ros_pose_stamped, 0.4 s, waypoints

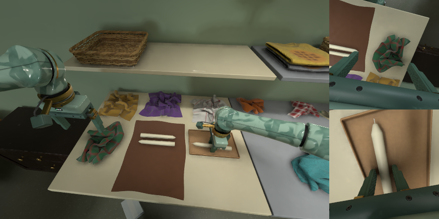R 463 -189 836, 0 0 -100, 100 1 0, 35. L 361 297 1065, 1 0 -100, 1 100 0, 110. Base. Head 6 46. Camera 136 8 1406, 69 7 -72, 10 -100 0
right_pose: {position: {x: 0.4631, y: -0.1892, z: 0.8360}, orientation: {x: -0.703, y: -0.712, z: 0.001, w: 0.001}}
right_gripper: {position: 0.0350}
left_pose: {position: {x: 0.3610, y: 0.2971, z: 1.0649}, orientation: {x: 0.004, y: 1.000, z: 0.001, w: 0.004}}
left_gripper: {position: 0.1100}
base: {forward: 0.0000, left: 0.0000, turn_left: 0.000}
head: {pan: 0.098, tilt: 0.800}

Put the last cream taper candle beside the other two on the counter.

right_pose: {position: {x: 0.4600, y: -0.1895, z: 0.8355}, orientation: {x: -0.702, y: -0.712, z: 0.002, w: 0.002}}
right_gripper: {position: 0.0271}
left_pose: {position: {x: 0.3612, y: 0.2971, z: 1.0649}, orientation: {x: 0.004, y: 1.000, z: 0.001, w: 0.004}}
